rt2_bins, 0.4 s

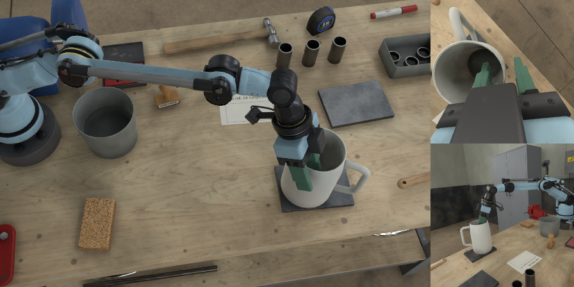R 608 228 159, 44 -5 -89, 17 -97 14, 42. Camera 691 -192 967, -29 40 -87, 81 59 0

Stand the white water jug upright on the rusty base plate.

0 87 126 180 128 128 128 32
